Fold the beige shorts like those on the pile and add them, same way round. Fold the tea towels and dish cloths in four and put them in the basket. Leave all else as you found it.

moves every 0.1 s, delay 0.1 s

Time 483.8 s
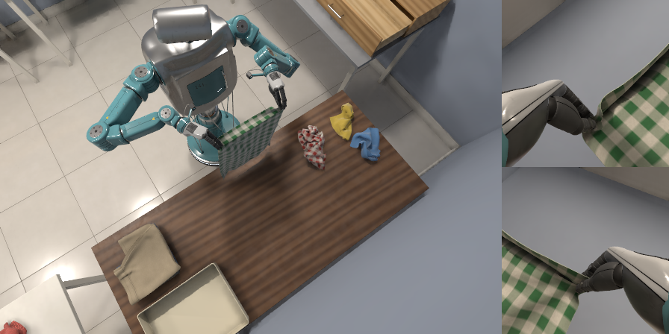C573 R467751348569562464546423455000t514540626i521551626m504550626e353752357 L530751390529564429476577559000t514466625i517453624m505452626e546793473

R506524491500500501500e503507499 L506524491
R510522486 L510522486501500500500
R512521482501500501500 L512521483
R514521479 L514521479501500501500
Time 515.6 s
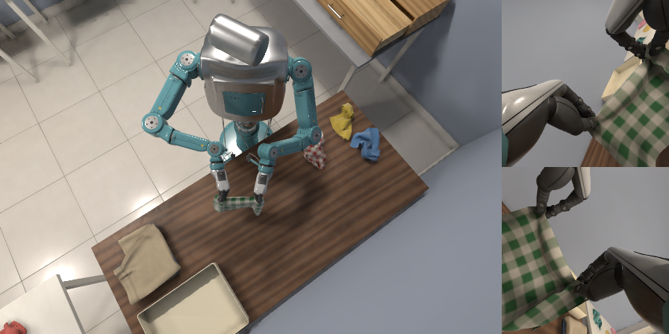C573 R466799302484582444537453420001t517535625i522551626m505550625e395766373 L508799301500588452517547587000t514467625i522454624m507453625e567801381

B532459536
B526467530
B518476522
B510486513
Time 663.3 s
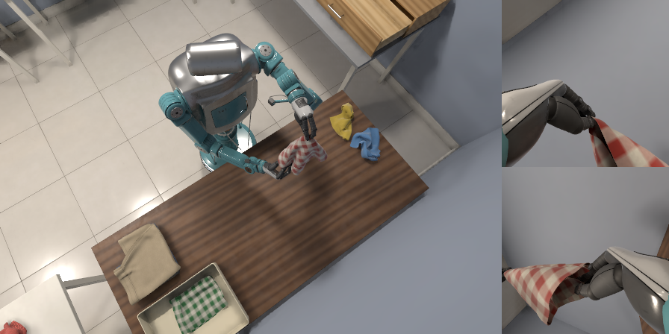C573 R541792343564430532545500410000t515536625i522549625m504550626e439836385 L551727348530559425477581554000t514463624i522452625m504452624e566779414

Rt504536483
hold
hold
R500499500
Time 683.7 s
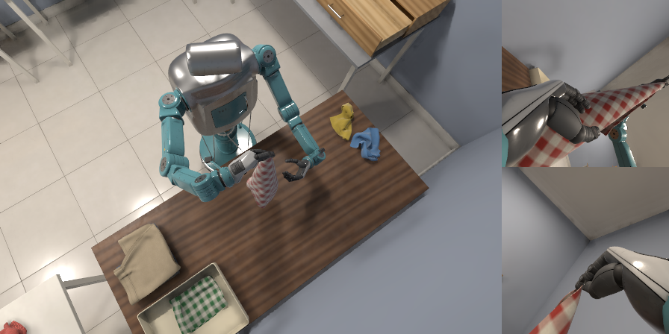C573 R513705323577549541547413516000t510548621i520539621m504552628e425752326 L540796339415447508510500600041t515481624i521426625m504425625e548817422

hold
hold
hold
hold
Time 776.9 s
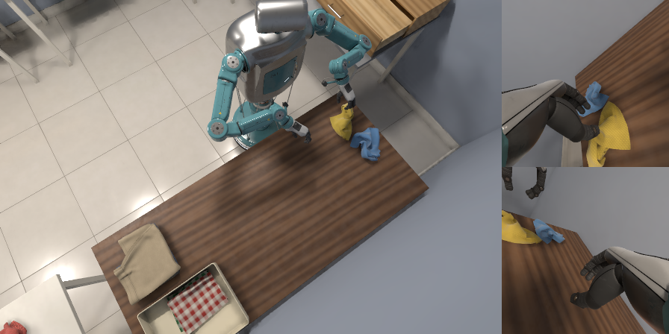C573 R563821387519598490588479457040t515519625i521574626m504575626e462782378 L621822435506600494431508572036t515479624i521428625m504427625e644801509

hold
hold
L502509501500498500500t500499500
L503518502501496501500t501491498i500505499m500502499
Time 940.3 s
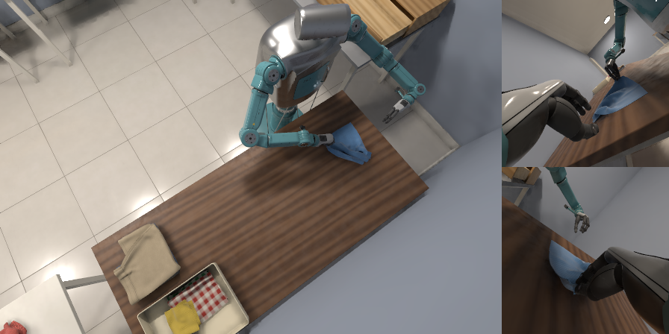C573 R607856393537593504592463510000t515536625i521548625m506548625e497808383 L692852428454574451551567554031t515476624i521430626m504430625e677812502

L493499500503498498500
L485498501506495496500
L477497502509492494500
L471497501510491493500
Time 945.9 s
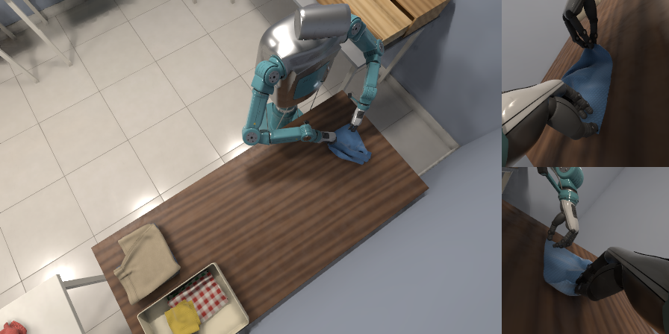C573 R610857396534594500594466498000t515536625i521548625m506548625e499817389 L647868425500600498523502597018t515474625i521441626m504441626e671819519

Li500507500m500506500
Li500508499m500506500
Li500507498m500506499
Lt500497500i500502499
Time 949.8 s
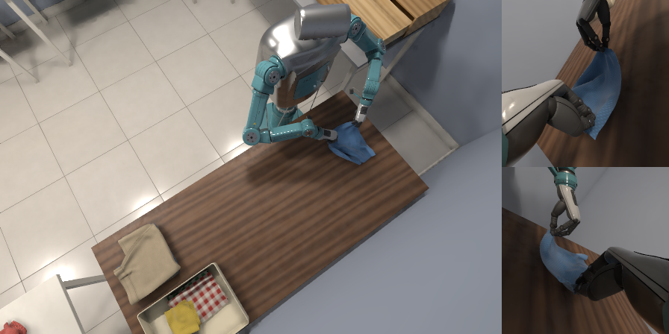C573 R608848394528596497595472487000t515536625i521548625m506548625e500817389 L647854423498600494513507599000t514463623i521457623m503454625e672817518

R497474492503509502500e505494493 L501466490497493503500
R498473491503510502500 L502466489497493503500
R499471489503510501500i497478488 L501467489497493503500t506474488
R499469488503509501500 L501467488497492503500
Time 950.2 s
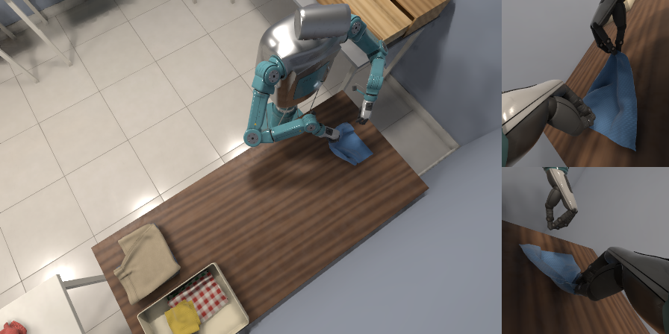C573 R607837391525597497593475473000t515536625i521548625m506548625e502815386 L647839419495599489503511599000t513460622i521456623m504456624e674816514

R499475489503507501500 L501474490497494502500
R500487494 L501487494498497501500i498514492m501504496
hold
L500500500
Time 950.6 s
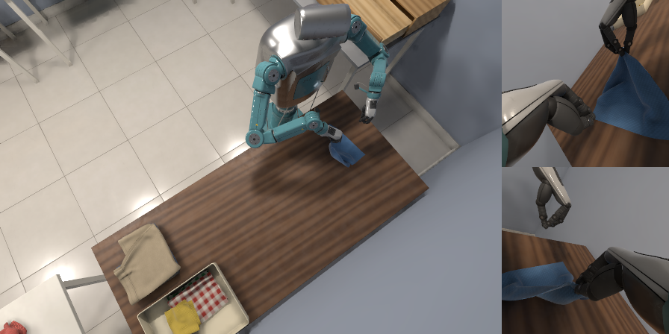C573 R607829387524597498591477465000t515536625i521548625m506548625e505812383 L647831415494599485496515599000t513460622i521456624m504456624e675815509

R500500500 L500500500t505479491i498513493m501504497
Lt503488495i500508496m500501499
Lt502496498i500503498m500499500
R500501500 L499501500t501499499i500500499m500498501
R498504500 L494505502501499499500t501506500i500493501m500491501
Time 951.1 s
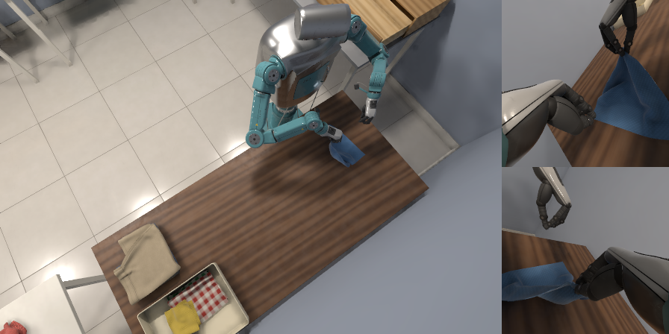C573 R607829387524597498591477465000t515536625i521548625m506548625e505812383 L647831415494599485496515599000t514458622i523454624m504453624e675815509

R496507499499499499500 L488510503502498499500t500516502i501482503m499483502
R495510498498498499500 L483514504502497498500t500520502i501477503m499481501
R494512498498498499500 L481516505503497498500i501480501m500484500
R493513498498499499500 L480517505503497498500t500508501i498489500m501489500
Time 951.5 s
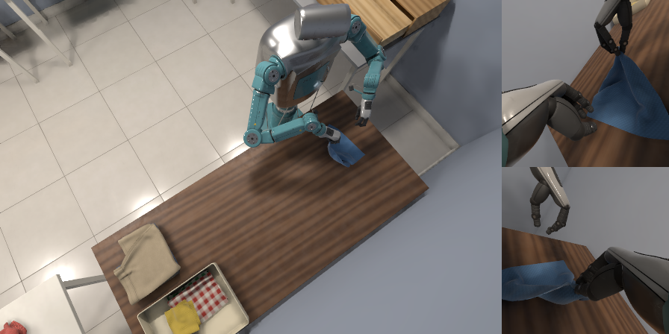C573 R605832387525597497591475467000t515536625i521548625m506548625e503812384 L642835417496599487493512599025t514475624i524434627m503435626e672818508

R493513498498499499500 L480517505503497498500t501503500i498495499m501494500
R493514499498498498500 L480518504503497497500
R492515498 L480518504503497497500t501500500i499500499
R492514498498498498500 L480518503503496499500
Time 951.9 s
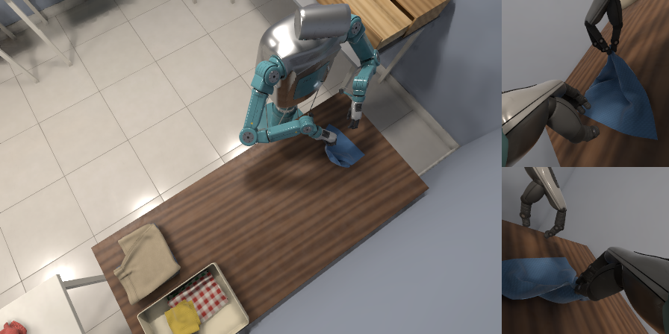C573 R602838386527596495591473470000t515536625i521548625m506548625e497813386 L634843419500600492489508599038t514480624i522427626m504427626e666823506

R492514498498498498500 L481518503503496500500t501499501
R491515498498498498500 L482519503502497500500
R491515497498498498500 L481519503502497500500
R491516498498497498500 L481518502502497501500
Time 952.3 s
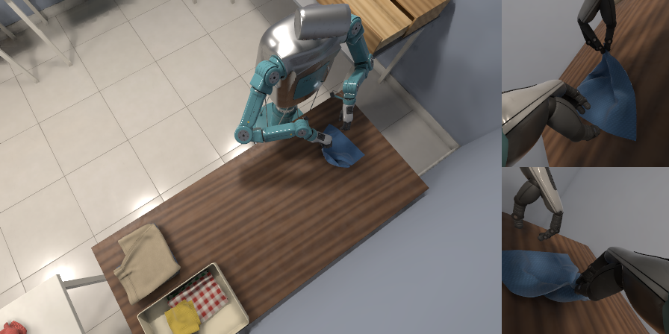C573 R599844385530595493591469474000t515536625i521548625m506548625e491813389 L626851420501600495484505599037t515479625i521427625m504427626e660828504

R491515499498498498500 L482517502502497501500
R493512499499498498500 L486514502501497500500
R495508499 L490510501501498500500
R497504499 L495505500
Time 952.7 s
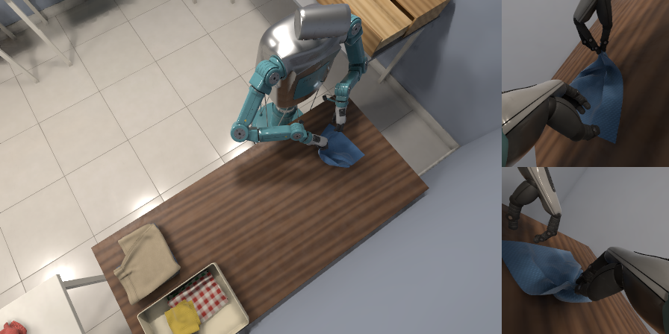C573 R596850384533594492591466477000t515536625i521548625m506548625e485812391 L619857421500600498479502598037t515479625i521427625m504427626e653832504

hold
R500500500
hold
L500501500
L500505500500501500500
L500509499500502500500
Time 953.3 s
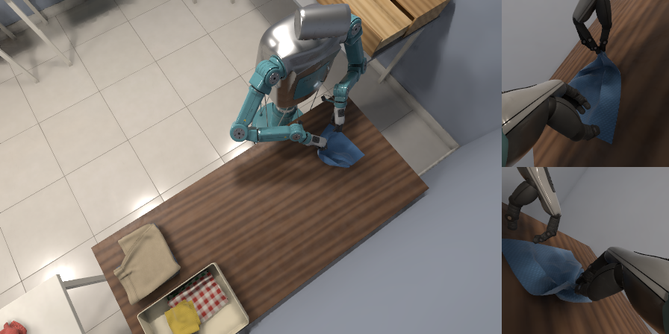C573 R595850384533594492591466477000t515536625i521548625m506548625e485812391 L618858421500600498479502598037t515479625i521427625m504427626e652833504

L500512499500503500500
L500514499500503500500
L499514499500503500500
L499513498500503500500
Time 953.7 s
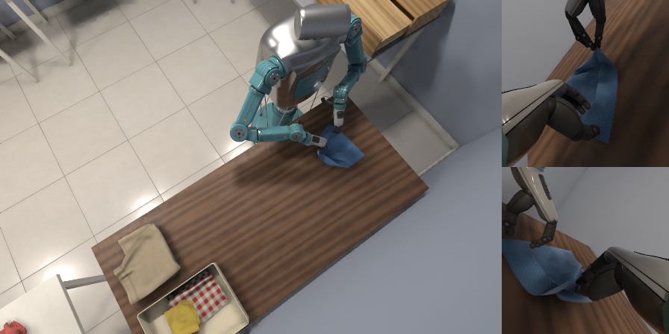C573 R595850384533594492591466477000t515536625i521548625m506548625e485812391 L618863420500600498483502598037t515479625i521427625m504427626e652833505

L500511498
L500508499500501500500
hold
hold
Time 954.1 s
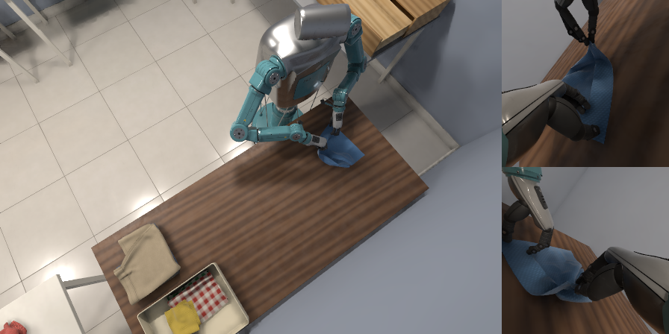C573 R595850384533594492591466477000t515536625i521548625m506548625e485812391 L618867420500600499485501599037t515479625i521427625m504427626e652833506

hold
L500501500
L500502500
L500503500
L500504500
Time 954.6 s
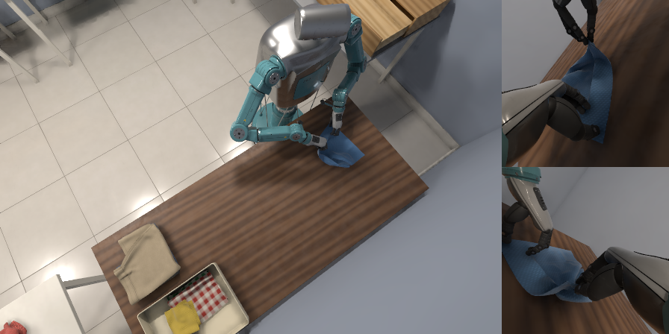C573 R595850384533594492591466477000t515536625i521548625m506548625e485812391 L618868420500600498486502599037t515479625i521427625m504427626e652833506

L500504500
L500505501
hold
Lt500500499
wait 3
Lt500497501i500504500m500504500
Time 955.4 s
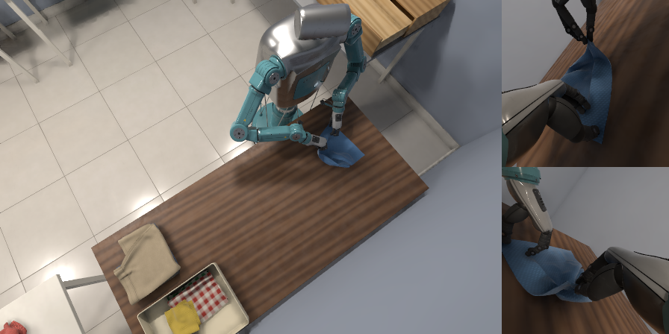C573 R595850384533594492591466477000t515536625i521548625m506548625e485812391 L618868420500600498486502599037t515479624i521427625m504427625e652833506

Li500505500m500505500
Lm500505500
Lt501495500i500505500m500505500
L501504500t501495500i500505500m500505500
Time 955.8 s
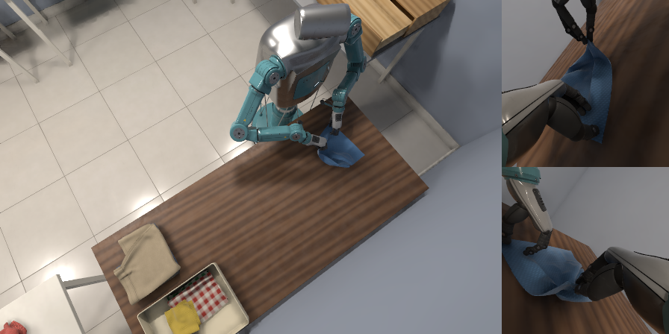C573 R595850384533594492591466477000t515536625i521548625m506548625e485812391 L618868420500600499486501599031t515478625i521432625m504432625e652833506

Lt501494500i500505500m500505500
L501503500t500499500i500505500m500505500
Li500505500m500505500
Li500505500m500505500
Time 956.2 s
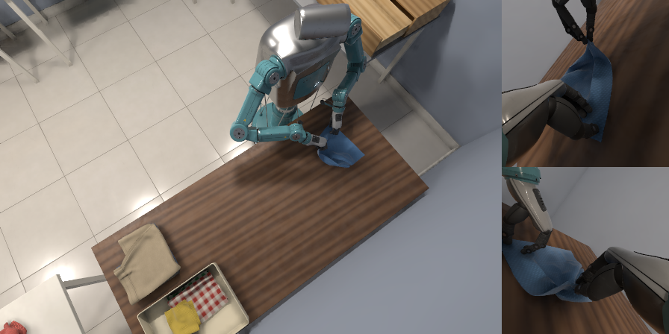C573 R595850384533594492591466477000t515536625i521548625m506548625e485812391 L618868420500600499486501599023t515476625i521437625m504437625e652833506

Li500505500m500505500
Li500505500m500505500
Li500505500m500506500
L500504500i500506500m500506500
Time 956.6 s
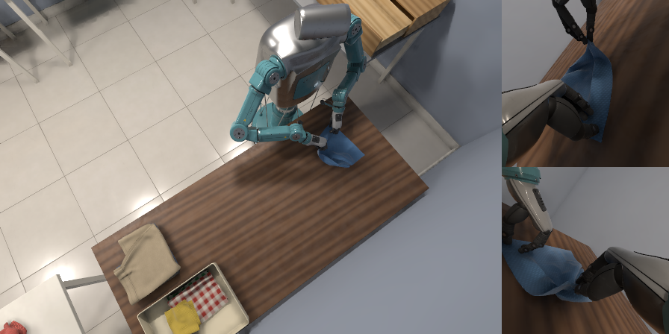C573 R595850384533594492591466477000t515536625i521548625m506548625e485812391 L618868420500600499486501599017t515476625i521444626m504444626e652833506

Li500506500m500506500
Li500506499m500506500
Lt501494499i500503499m500501499
L501503501t502483497i499509497m500504498
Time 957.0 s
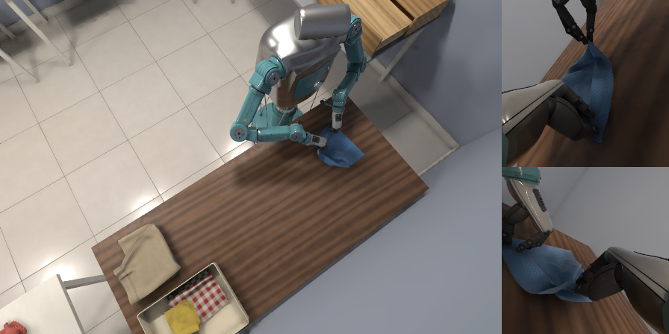C573 R595850384533594492591466477000t515536625i521548625m506548625e485812391 L618868420500600499486501599011t514477625i521451625m504451626e652833506

Lt503471492i498514494m501507496
Lt504466487i497518490m501511494
L500503500m501510495
Lt504475489i497518490
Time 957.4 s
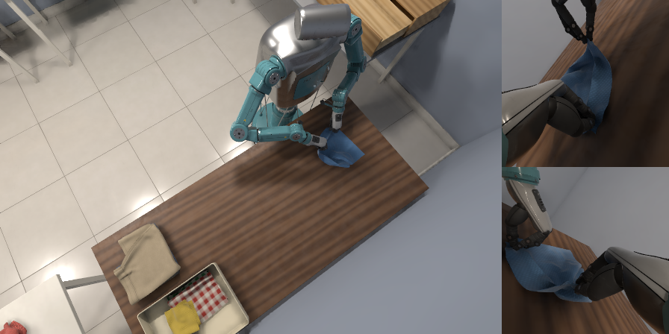C573 R595850384533594492591466477000t515536625i521548625m506548625e485812391 L618869420500600499486501599000t515462622i521456623m505456623e652833507

L500503500t504475489
hold
L500504500t505475489
hold
L500503500
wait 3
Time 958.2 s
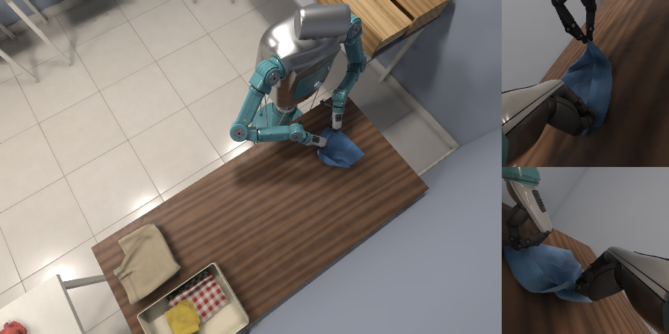C573 R595850384533594492591466477000t515536625i521548625m506548625e485812391 L618869420500600498486502599000t514460622i521455624m505459622e652833507

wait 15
R499500499499501500500 L502496501499500500500
R498500498 L504488502498500500500
R498500498500502501500 L507479501496501499500t504475488
R498500499501503501500 L510474500496501499500
R499498499502504501500 L512473499496500501500
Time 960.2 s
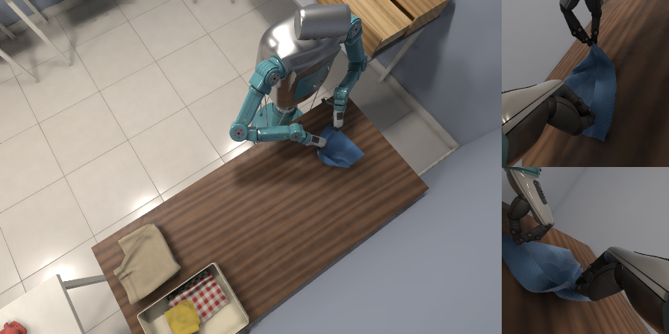C573 R595850383532594491591467476000t515536625i521548625m506548625e484812392 L619864420501600495486505599000t514460622i521455624m505459622e654832508

L508483499
L503494499i498515491m500501497
R500500500
L500500500m500501498
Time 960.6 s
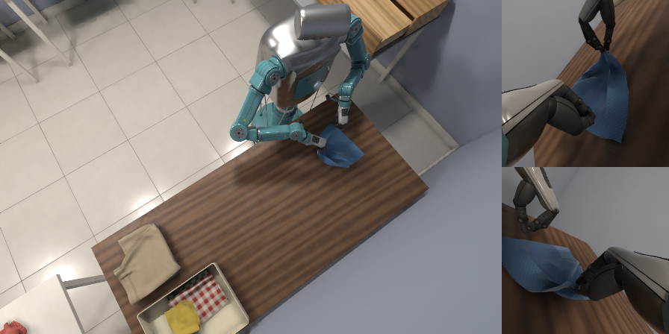C573 R594850383531595492591468472000t515536625i521548625m506548625e484812392 L623857420500600492486508599000t514460622i521454624m505458622e657831508

L500501500t503484492i499510494m500498500
L499502500501500500500t501504499i501493500m498486503
L497503500502501500500t500522502i502474503m498472504
L496503500503501500500t500527503i502476502
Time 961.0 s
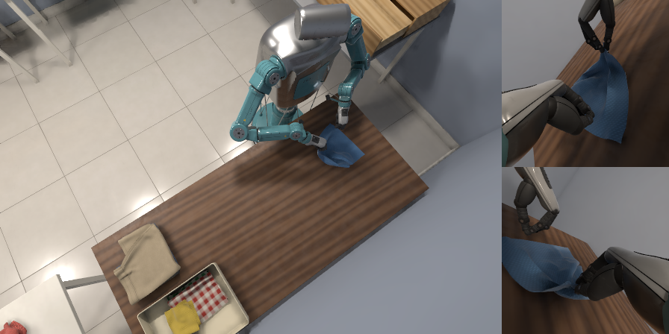C573 R594850383531595492591468472000t515536625i521548625m506548625e484812392 L623857420500600492486508599000t514457621i521451625m504455622e656831508

L496504500503501500500i501479501m501483501
L497504499503501500500t500510501m502491500
L497504499503501500500i499496499
L497504499503501500500i499499499
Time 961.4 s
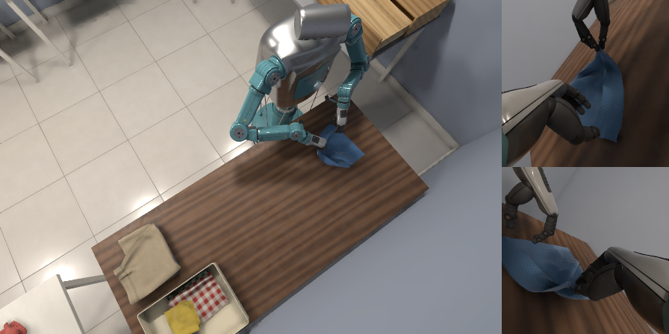C573 R594850383531595492591468472000t515536625i521548625m506548625e485812392 L621859420500600496488504599040t514482624i522426626m503428626e656831506

L497503500503501500500
L498502500502501500500i500501500
Lt501499501i500501500m500501500
L499501500
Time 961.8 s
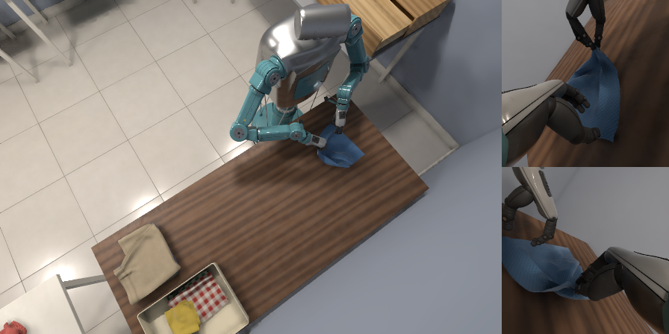C573 R594850383531595492591468472000t515536625i521548625m506548625e484812392 L620860420500600501489499599044t514483624i522424625m504424626e655831504

hold
hold
L500504500
L499508500
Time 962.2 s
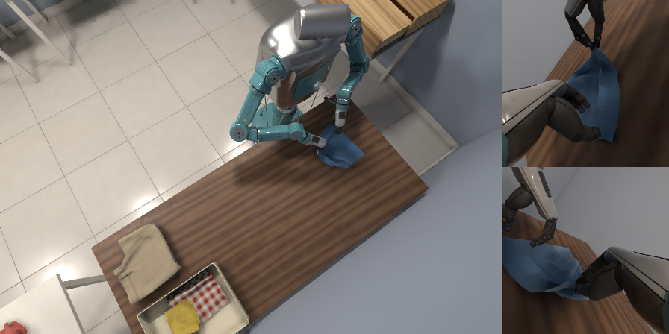C573 R594850383531595492591468472000t515536625i521548625m506548625e484812392 L620860420500600501489499599042t515482625i522424625m504425626e655831504

L499511500501500499500
L498512499
L498511499
L499509500
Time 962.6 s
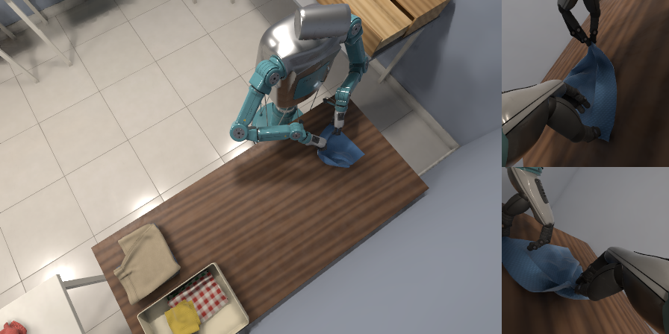C573 R594850383531595492591468472000t515536625i521548625m506548625e484812392 L619865420500600501489499599042t515482625i522424625m504425626e654832504

hold
L500502500
hold
hold
hold
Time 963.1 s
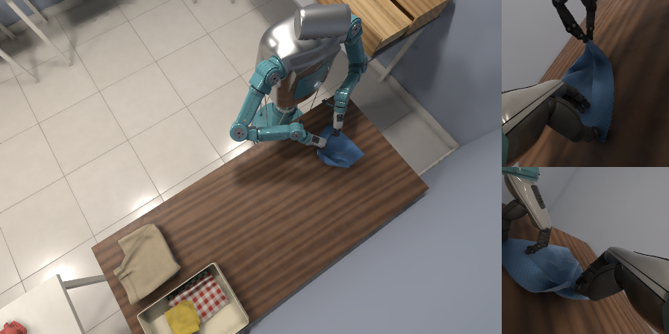C573 R594850383531595492591468472000t515536625i521548625m506548625e484812392 L619867419501600501489499599042t515482625i522424625m504425626e653832505

L500501500
L500503500
L500504500
L500504500
L500505500
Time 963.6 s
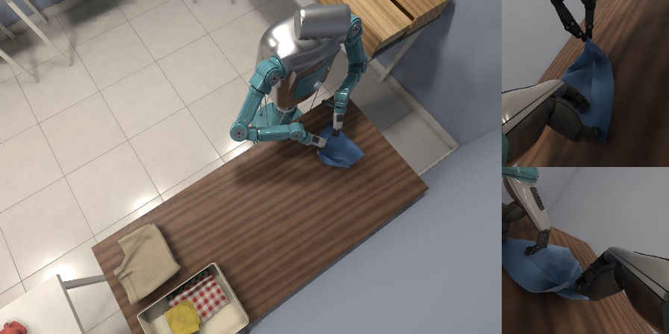C573 R594850383531595492591468472000t515536625i521548625m506548625e484812392 L619868419500600501489499599042t515482625i522424625m504425626e653833505

L500505501
L500506501m500499500
Li499500500
Lt500499499m501498500
hold
Li500499500
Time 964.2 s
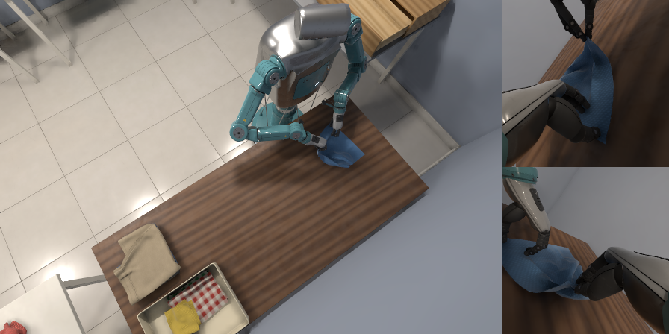C573 R594850383531595492591468472000t515536625i521548625m506548625e484812392 L619868419500600501489499599042t515482625i521425625m504425625e653833505

hold
Lt500499500i500500501m500500501
Lt500494501i500506501m500506501
L501505500501500500500t500489500i500511500m499511500
L501505500t500489500i500513500m500512500
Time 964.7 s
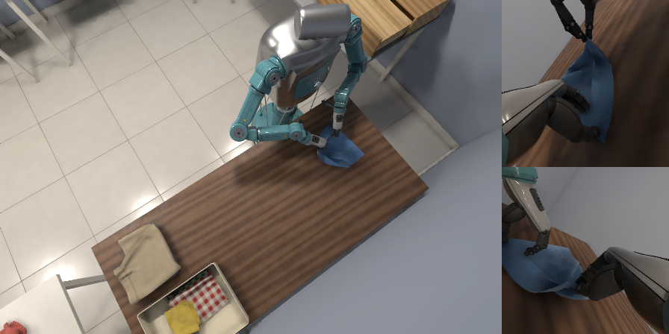C573 R594850383531595492591468472000t515536625i521548625m506548625e484812392 L619868419500600500489500599037t515479624i521427626m505428626e653833506

L501505500500500500500t500488500i500510500m500511500
L501505499t500494500i500506500m500505500
Li500504500m500504500
L501505499i500504499
